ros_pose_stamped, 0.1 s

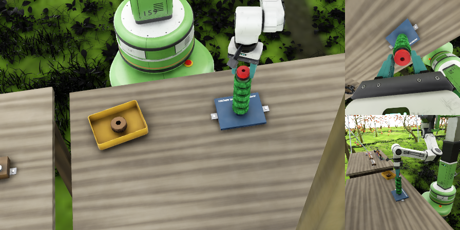R 783 203 236, 0 0 -100, -50 -87 0, 47. Base. Camera 1765 -123 1522, -56 5 -83, 18 98 -6
pose: {position: {x: 0.7827, y: 0.2029, z: 0.2355}, orientation: {x: 0.966, y: -0.258, z: -0.002, w: 0.001}}
gripper: {position: 0.0468}
base: {forward: 0.0000, left: 0.0000, turn_left: 0.000}

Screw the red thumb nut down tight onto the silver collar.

pose: {position: {x: 0.7828, y: 0.2031, z: 0.2351}, orientation: {x: 0.966, y: -0.258, z: -0.001, w: -0.003}}
gripper: {position: 0.0318}
base: {forward: -0.0001, left: 0.0001, turn_left: 0.000}
